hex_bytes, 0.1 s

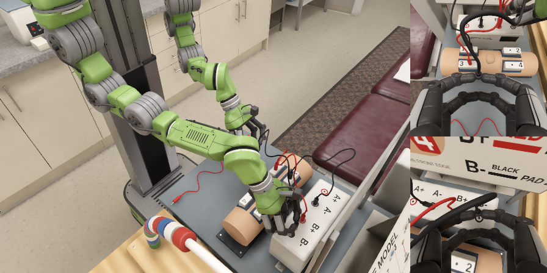R 171 680 346, 49 83 -28, -49 0 -87, 6, tips 18 -11 130, 18 11 131, -18 6 131, -18 -5 131. L 109 647 593, 42 80 -42, -70 0 -71, 6, tips 19 10 130, 18 -12 131, -18 -5 131, -18 6 132. Base. Camera 1566, -5 70 71, 100 7 0

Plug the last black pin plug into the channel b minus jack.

7C380F814817806810FFF800800800800800800800800800800800800800800800800800800FFF800800800800800800800800800800800800800800800
